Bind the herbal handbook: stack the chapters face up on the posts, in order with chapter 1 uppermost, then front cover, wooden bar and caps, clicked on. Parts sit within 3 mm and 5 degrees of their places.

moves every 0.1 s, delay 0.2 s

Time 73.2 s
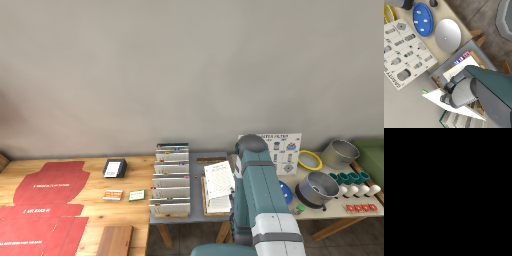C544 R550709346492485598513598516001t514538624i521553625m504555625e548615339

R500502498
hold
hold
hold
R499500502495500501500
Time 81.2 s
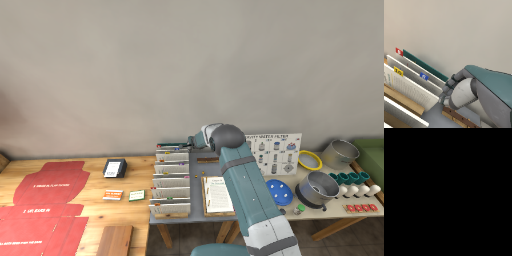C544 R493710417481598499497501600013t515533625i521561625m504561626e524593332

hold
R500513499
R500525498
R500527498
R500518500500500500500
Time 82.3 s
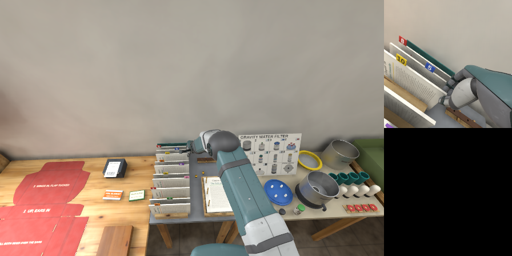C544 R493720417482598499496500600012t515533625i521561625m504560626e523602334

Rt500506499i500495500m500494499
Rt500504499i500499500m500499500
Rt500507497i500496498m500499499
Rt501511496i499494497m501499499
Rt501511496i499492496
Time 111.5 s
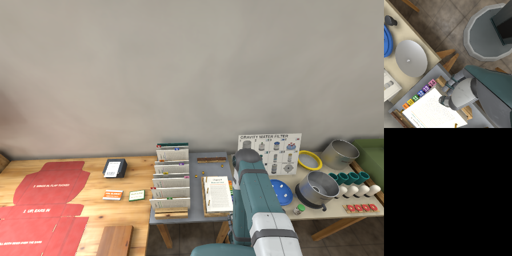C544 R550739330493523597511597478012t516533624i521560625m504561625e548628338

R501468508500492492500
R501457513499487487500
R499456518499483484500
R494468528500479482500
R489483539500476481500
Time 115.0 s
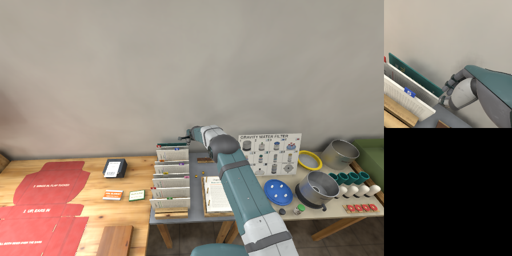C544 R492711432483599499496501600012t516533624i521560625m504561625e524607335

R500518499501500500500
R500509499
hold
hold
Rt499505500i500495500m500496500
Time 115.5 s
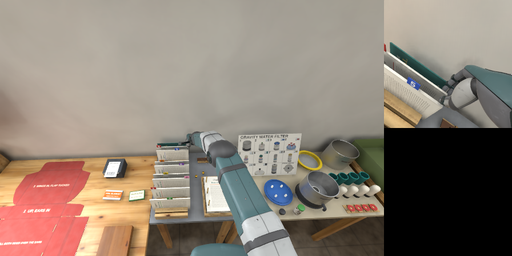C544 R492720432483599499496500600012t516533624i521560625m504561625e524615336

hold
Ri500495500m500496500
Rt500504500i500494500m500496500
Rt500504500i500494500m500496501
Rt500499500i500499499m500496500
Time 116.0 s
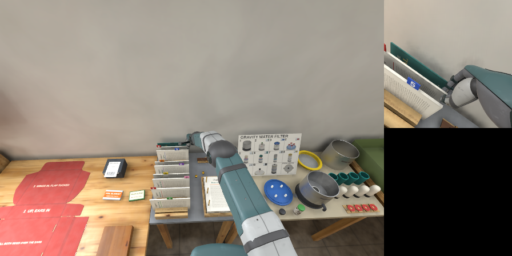C544 R492720432483599499496500600004t515537624i521556626m504556625e524615336

Rt500502499i499496499m500501500
Rt501507498i499494498m500500499
Rt501512497i499491497m500499499
Rt501513496i499491496
R502500500t501512496m500498499
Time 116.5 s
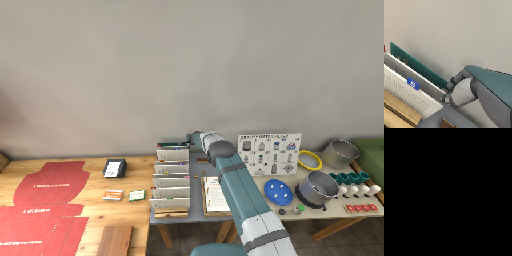C544 R492720432483599499496500600001t515538625i521554626m504554625e524615336

R510500501500500499500i499490496
R519499501500500498500t501510496
R524499501500500497500
R524499500500500497500t501507498i499492498
R515499501t500503499i500497499
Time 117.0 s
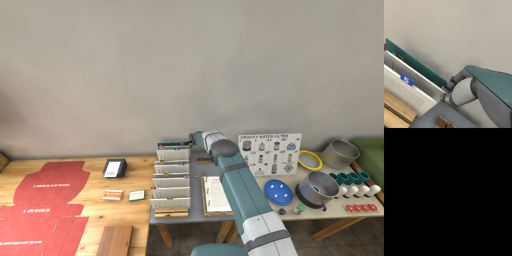C544 R497720432485599499496500600000t515539624i521554626m504552624e526614336

R505500500t500499500i500501500m500501500
Rt500497500i500504500m500504500
Rt500496500i500506500m500506500
Rt500495500i500507499m500506501
Rt500497500i500504499m500505501
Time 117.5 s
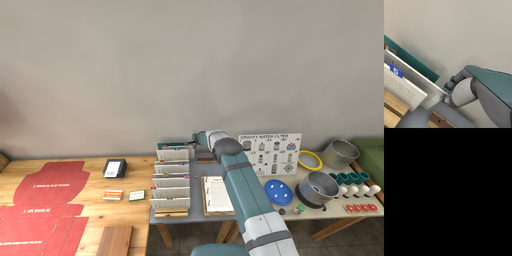C544 R502720432487599499496500600003t515537624i521557626m504554624e528612337

R499501500i500501499m500503501
R490509500500500501500
R483515499500500502500t500506500i500495500m500496501
R485513499t500505500
Rt500505500i500495500m500495500
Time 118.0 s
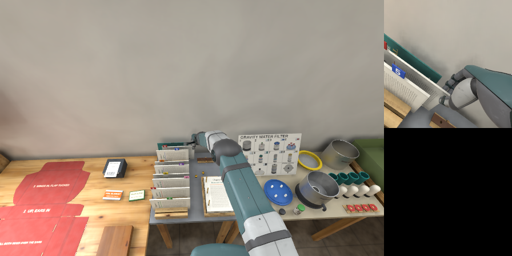C544 R499722432486599499496500600012t515533624i521561625m504560625e527614337

Rt500505500i500495500m500494500
Rt501500500i500495500m500499500
Rt500502499m500498499
Rt501506498i499498499
Rt501511497i499497498m500497499
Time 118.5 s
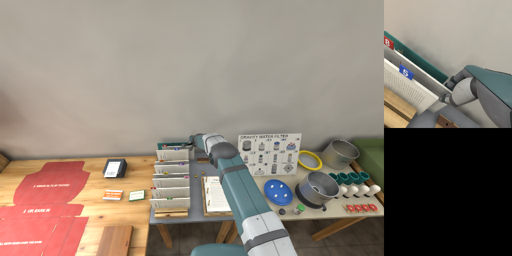C544 R496724432485599499496500600002t515537625i522554626m504555626e526618337

R500498500t501513496i499495497m500496498
R500489500i500494497
R500476501i500493497m500495497
R500460501m500495498
R500448500
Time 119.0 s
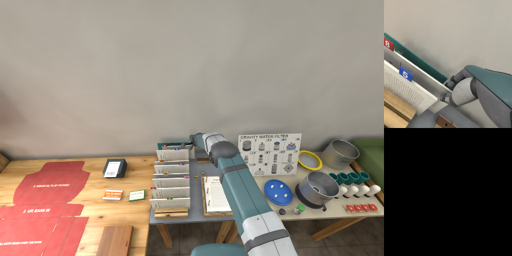C544 R497721432485599499496500600001t515539624i521554625m504554626e526616336

R500440500
R501436500
R505435500
R510438500499500499500
R521446499500501498500
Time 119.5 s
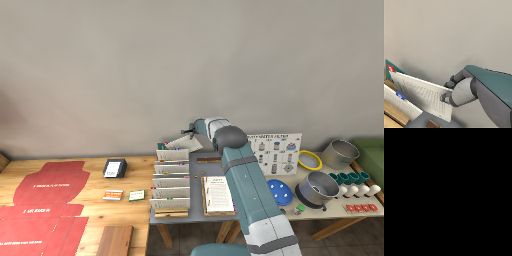C544 R497694432485599500496500600000t515539625i522554625m504554625e527596333

R530455499500502498500
R533470496501506501500
R529484493501511505500
R521497487502516511500
R514504484503519515500
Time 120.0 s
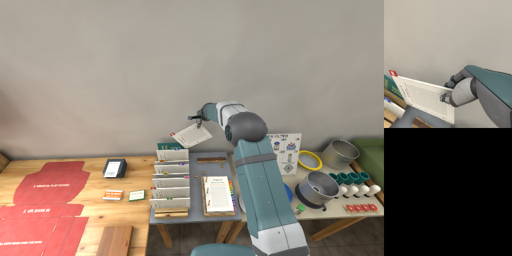C544 R509671431485599502502499600000t515539625i522554625m504554625e533577327

R512506480503520517500
R512505479503520517500
R513504476504520518500
R513503474504520518500
R513501472504519519500
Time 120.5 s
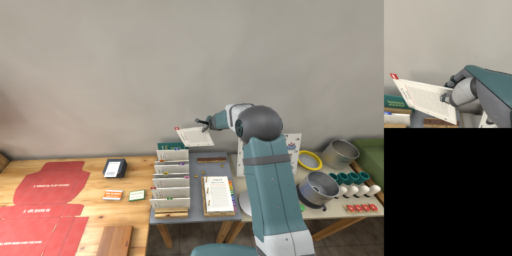C544 R516673423462591516535499594000t515539625i522554625m504554625e537569322

R513499471504519519500
R514498468504519520500
R514496466504518520500
R513494464504517520500
R513494463504517520500
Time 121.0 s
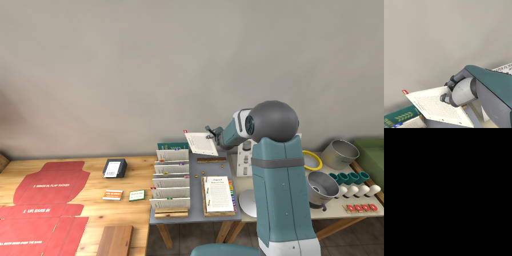C544 R522672409443573539564509577000t515539625i522554625m504554625e540561316

R514497464503517521500
R514502466503517521500
R513509471502516522500
R512516474501516522500
R512520476500516522500
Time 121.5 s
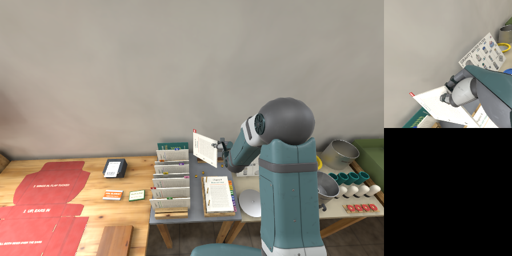C544 R529670392436547561577531556000t515539625i522554625m504554625e543556311

R513522475500516522500
R513520474500516522500
R513519473500516522500
R513516472500516522500
R513515471501516522500
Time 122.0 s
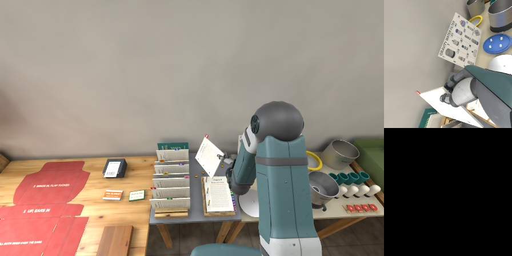C544 R536679379443523579572560535001t515538625i522554625m504554625e544563318

R513514470501516522500
R512515470501516523500
R511520472501515523500t500513495i499494498
R511527474502515522500
R510536474503515523500
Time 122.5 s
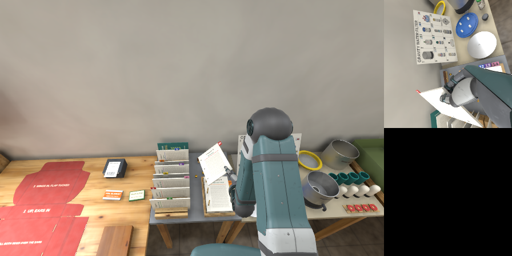C544 R543686365462503592550585518001t515538625i522554625m504554625e546573325

R509541473504514523500
R508541471504512520500
R507538470504510517500
R504531475504507511500
R502524482503504506500
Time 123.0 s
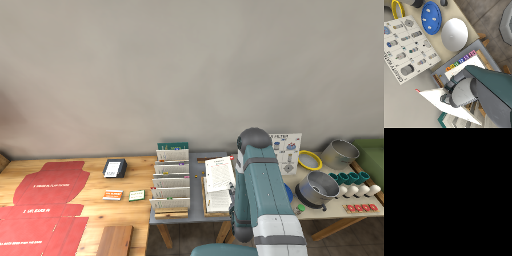C544 R549704351487488598519597514001t514538624i521554625m504554625e547601337

R501513490502501502500
hold
hold
hold
hold
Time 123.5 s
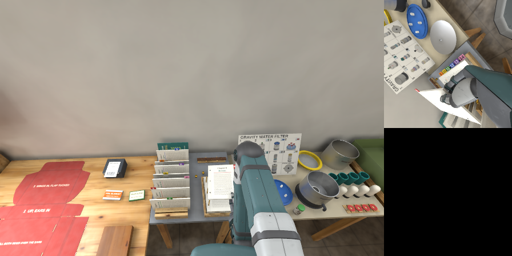C544 R550712345493483598512598517001t514538624i521553625m504554626e548620339

R491504494494497501500
R485507488489495501500
R487505490491496500500
R495501496496498500500
R499500500
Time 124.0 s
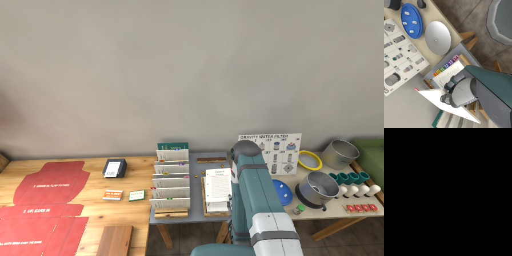C544 R546714342489493599511599508001t514538624i521553625m504554626e545618339

R500500500
hold
R498499498500499500500
R498500498499499500500
R498504498t502513496i499496499m501495498
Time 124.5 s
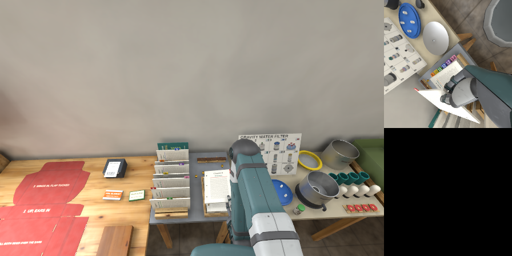C544 R546714341488495599511599506001t514538624i521553625m504554626e544616339

R500508499
R502508500500501500500
R504506502
R504504503500502500500
R505504504
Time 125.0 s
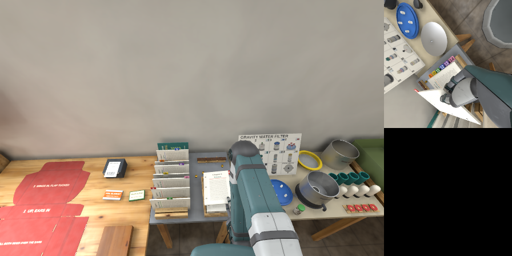C544 R546717341488496599512599505001t514538625i520554625m504554626e544619339

R507503506501503500500
R510503507502503500500
R509508505504502498500
R505515501506499495500
R503519498507498494500
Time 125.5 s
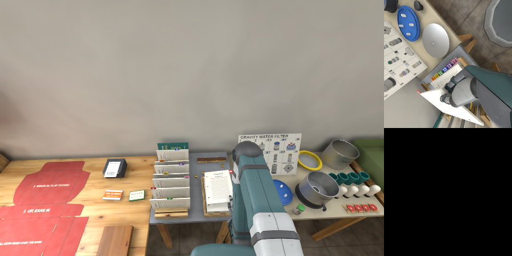C544 R549719344492495599512599506001t514538625i520554625m504554626e546619339

R502519498507498494500
R502512498505499496500
Ri500494498
hold
hold
